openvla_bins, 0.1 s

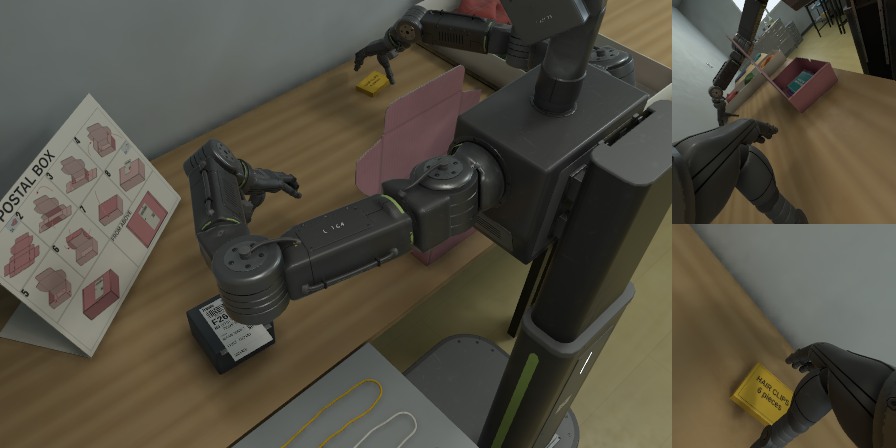R 99 -393 1755, -1 67 74, -81 -44 40, 81, tips 13 -19 99, 17 92 103, 3 94 103, -10 95 100, -23 92 83. L -124 -23 1278, 2 66 75, -75 50 -42, 81, tips 12 25 95, 17 -104 97, 3 -104 96, -11 -104 93, -24 -100 76. Base. Camera 1076, 1 -67 -74

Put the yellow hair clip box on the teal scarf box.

128 130 130 128 128 128 255 128 130 129 128 129 128 128 128 128 128 128 128 128 128 128 128 128 128 128 128 128 255 128 128 128 128 128 128 128 128 128 128 128 128 128 128 128 128 128 128
